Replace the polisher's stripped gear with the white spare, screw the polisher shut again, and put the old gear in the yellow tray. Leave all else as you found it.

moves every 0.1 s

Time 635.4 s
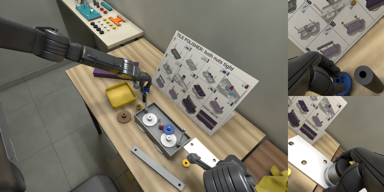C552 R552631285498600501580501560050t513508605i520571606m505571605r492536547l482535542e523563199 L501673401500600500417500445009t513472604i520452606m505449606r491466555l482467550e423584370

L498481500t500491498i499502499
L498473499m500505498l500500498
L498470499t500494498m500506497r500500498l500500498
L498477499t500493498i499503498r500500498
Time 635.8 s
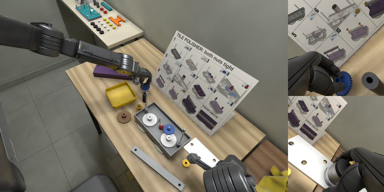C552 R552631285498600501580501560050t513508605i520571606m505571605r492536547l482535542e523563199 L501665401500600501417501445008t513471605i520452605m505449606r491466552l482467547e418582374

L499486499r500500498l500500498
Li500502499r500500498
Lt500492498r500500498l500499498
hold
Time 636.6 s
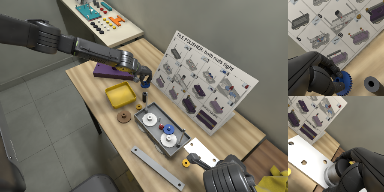C552 R552631285498600501580501560050t513508605i520571606m505571605r492536547l482535542e523563199 L501660399500600500417500445008t513471605i520452605m505449605r492465549l482465544e416581376

L512450459501499500500e491491510
L516443449501498501500
L518441443501498501500
L519441439501498501500
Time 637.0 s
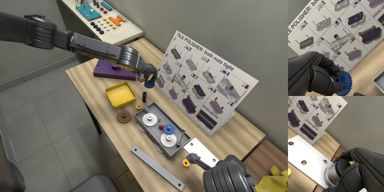C552 R552631285498600501580501560050t513508605i520571606m505571605r492536547l482535542e523563199 L506643384500600502418501443008t513471605i520452605m505449605r492465549l482465544e414579379

L520448435501498501500
L520462433501498501500
L519495437501498501500e532513477
L517528444e532520469
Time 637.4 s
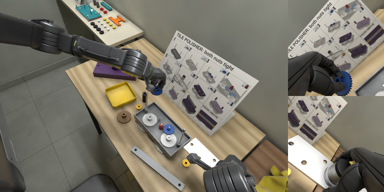C552 R552631285498600501580501560050t513508605i520571606m505571605r492536547l482535542e523563199 L512634364499600503419501442008t513471605i520452605m505449605r492465549l482465544e421581375

L514552453501499501500e528524463
L511561461501499501500e524524461
L507554472
L503543483
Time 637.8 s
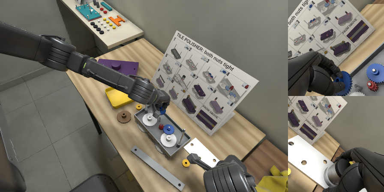C552 R552631285498600501580501560050t513508605i520571606m505571605r492536547l482535542e523563199 L516652352497600504420500440008t513471605i520452605m505449605r492465549l482465544e428588364

L500527491
hold
hold
hold
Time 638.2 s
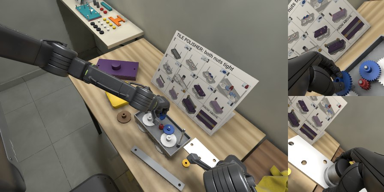C552 R552631285498600501580501560050t513508605i520571606m505571605r492536547l482535542e523563199 L516657351497600504420500441008t513471605i520453605m505449605r492465549l482465544e430590360

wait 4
L498499501
hold
hold
hold
L499502501
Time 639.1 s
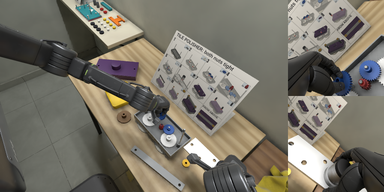C552 R552631285498600501580501560050t513508605i520571606m505571605r492536547l482535542e523563199 L516657351497600504420500441008t513471605i520453605m505449605r492465549l482465544e430590360

L500504500501500499500
L500508500
L499509500
L498508500
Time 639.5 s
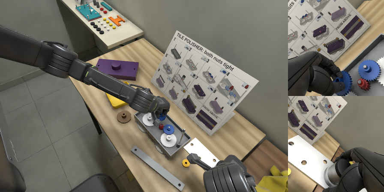C552 R552631285498600501580501560050t513508605i520571606m505571605r492536547l482535542e523563199 L517659351498600505420501441008t513471605i520453605m505449605r492465549l482465544e430590359

L498504500
hold
hold
hold
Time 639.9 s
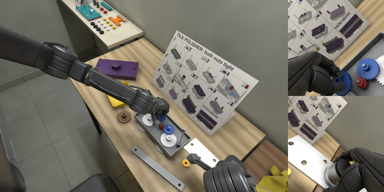C552 R552631285498600501580501560050t513508605i520571606m505571605r492536547l482535542e523563199 L517661351498600505420501441008t513471605i520453605m505449605r492465549l482465544e430591358

L499509500
L499518500
L498521500
L498517500
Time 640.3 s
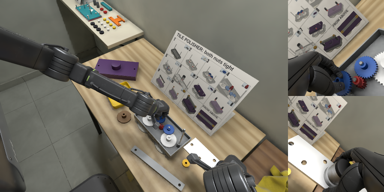C552 R552631285498600501580501560050t513508605i520571606m505571605r492536547l482535542e523563199 L517665351498600505420501441008t513471605i520453605m505449605r492465549l482465544e431592356

L498511500
hold
hold
hold
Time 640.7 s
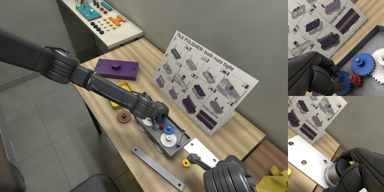C552 R552631285498600502580501560050t513508605i520571606m505571605r492536547l482535542e523563199 L517668351498600505420501441008t513471605i520453605m505449605r492465549l482465544e432592354

hold
R499498500500501500500 Lt500496499i500501500m500503499
L499500501500501500500t500501500i500501500m500501500
Li500499500m500499500
R498498500500500500500 L498500501500500500500t500502500i500498500m500498500
L498500500t500502500i500497500m500497500
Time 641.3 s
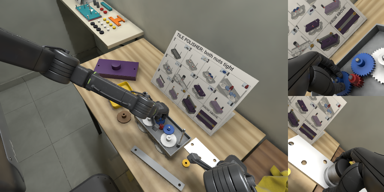C552 R552631285498600502581501559050t513508605i520571606m505571605r492536547l482535542e523564199 L517668351498600505419501441010t513473605i520452605m505448606r492465549l482465544e432592354

L498497500500500500500t500503500i500496500m500497500
L498482500t499510500i500490501m500492500r500500502l500500501
L497464501m500494500r500502503l500500502e493491519
L491445504t500505500r500502503l501502504e486486530
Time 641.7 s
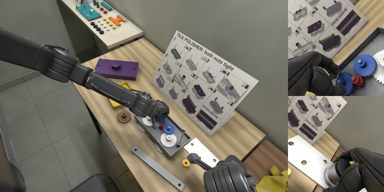C552 R552631285498600502581501559050t513508605i520571606m505571605r492536547l482535542e523563199 L517664351498600505419501441026t513480605i520443605m506441606r492466550l481465545e430591357

R496498503 L484432507500502500500t500501500r500501503l500501503e479482538
R487497519 L473427512499503500500e471479542
R475496538501499500500 L464428515499505500500l500500501e463476544
R464495556 L451441522498507500500r500500502l500500501e451474544
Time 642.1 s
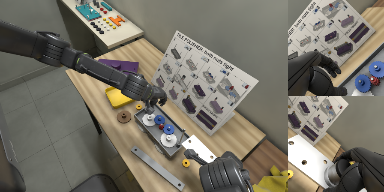C552 R550631289497600502580501559050t513508605i520571606m505571605r492536547l482535542e523566202 L510642354499600505418502443028t513481605i520441606m506440606r492467553l482466548e422586369

R458495567502499501500 L439457527498508500500e440471541
R454495572502499501500 L430477531498510500500l500500501e429469536
R453495573 L425493533498510500500r500499501l501501501e424465530
R453496573502499500500 L423505533498511500500l501501501
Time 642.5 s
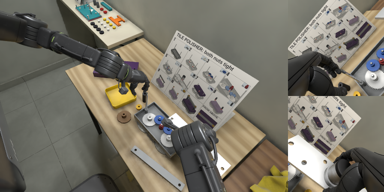C552 R537630311496600503580501560050t513508605i520571606m505571605r492536547l482535542e523577220 L491632364500600503413501451028t513481605i520441606m506440606r492467555l482467549e402577381

R453496573502499500500 L423511533497511500500
R455496570502499501500e484519571 L429513530498510500500
R458498565502499501500e483513566 L439512526498508500500
R467504550 L458508517499506500500
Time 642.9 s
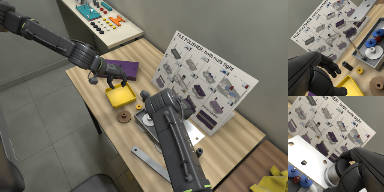C552 R523630334495600505579501561050t513508605i520571606m505571605r492536547l482535542e519584242 L469636374500600501408501461028t513481605i520441606m506440606r492466556l482467550e380564386

R478510533
R488510517 L490501502
hold
R498502501
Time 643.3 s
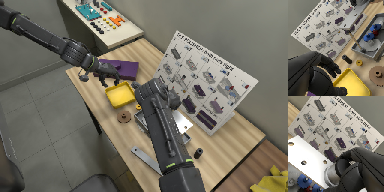C552 R518633343495600505579501561050t513508605i520571606m505571605r492536547l482535542e515586251 L463637376501600500407501464028t513481605i520441606m506440606r492466556l482467550e376561386

hold
hold
hold
hold
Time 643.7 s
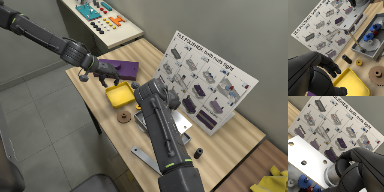C552 R517633343495600506579500561050t513508605i520571606m505571605r492536547l482535542e515586251 L463637376500600500407500464028t513481605i520441606m506440606r492466556l482467550e376560386

hold
R501498497 L501499498
R502498496 L502499497
hold
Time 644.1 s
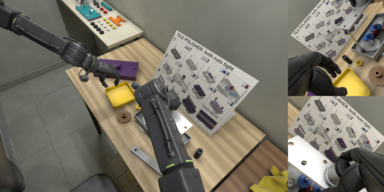C552 R518633343495600506579500561050t513508605i520571606m505571605r492536547l482535542e515586251 L464637376500600500407500464028t513481605i520441606m506440606r492466556l482467550e376561386

hold
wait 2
R499502500
R498506501501499500500
R498509501
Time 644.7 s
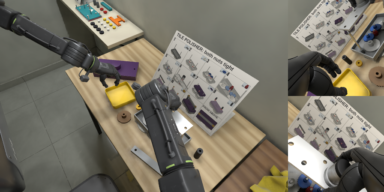C552 R518634343495600506579500561050t513508605i520571606m505571605r492536547l482535542e515586250 L464637376500600500407500464028t513481605i520441606m506440606r492466556l482467550e376561386

R499509499
R499506499
hold
hold
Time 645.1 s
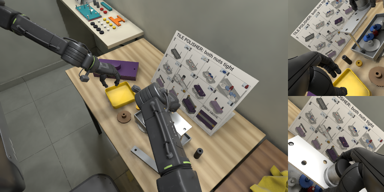C552 R518637343495600506578500562050t513508605i520571606m505571605r492536547l482535542e514587250 L464637376500600500407500464028t513481605i520441606m506440606r492466556l482467550e376561386

hold
hold
R500501498
R500504498500501500500
R500509498
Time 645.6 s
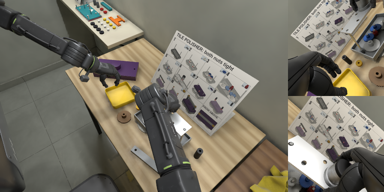C552 R518638343495600506579500562050t513508605i520571606m505571605r492536547l482535542e514587250 L464637376500600500407500464028t513481605i520441606m506440606r492466556l482467550e376561386

R500512498
R500510498
hold
hold
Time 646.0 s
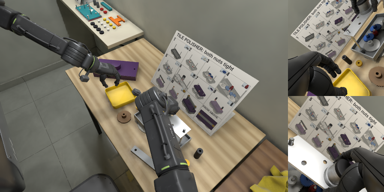C552 R518641343495600506579500561050t513508605i520571606m505571605r492536547l482535542e513588251 L464637376500600500407500464028t513481605i520441606m506440606r492466556l482467550e376561386

hold
hold
R500509499
R500520499
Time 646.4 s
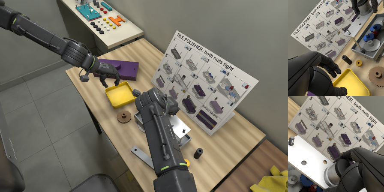C552 R518643343495600506579500561050t513508605i520571606m505571605r492536547l482535542e512588251 L464637376500600500407500464028t513481605i520441606m506440606r492466556l482467550e376561386

R499530499e492505505
R499534498e490506506
R500535498e489506507
R499536498e487507508
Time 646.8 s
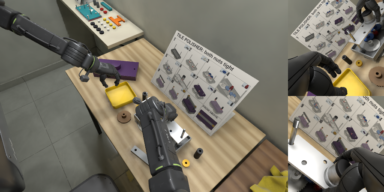C552 R518654343495600506579500561050t513508605i520571606m505571605r492536547l482535542e509590252 L464637376500600500407500464028t513481605i520441606m506440606r492466556l482467550e376561386

R500534498e487506509
R500530498e488506509
R500523499e490504508
R499516498e493503506
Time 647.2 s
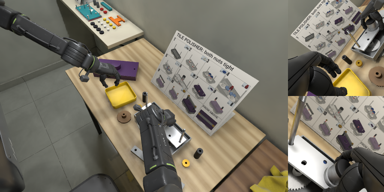C552 R518664343495600506579500561050t513508605i520571606m505571605r492536547l482535542e505592255 L464637376500600500407500464028t513481605i520441606m506440606r492466556l482467550e376561386

R499509499
hold
hold
hold
hold
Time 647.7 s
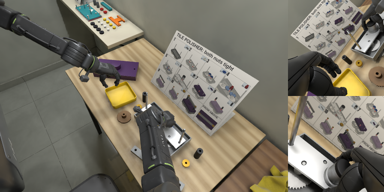C552 R518666344495600506579500561050t513508605i520571606m505571605r492536547l482535542e504593256 L464637376500600500407500464028t513481605i520441606m506440606r492466556l482467550e376561386

R500500498t501516498i499492499m500493499 L498507521500492500500t500504500i500495500m500496500
Rt500501500i500500501m500499500 L496514545500483500500t500510500i500489500m500490500
Rt500499500i500501500m500501500 L494521567500475500500t500515500i500485500m500485500
Rt500499500i500501500m500501500 L493524579500471500500t500515500i500485500m500485500
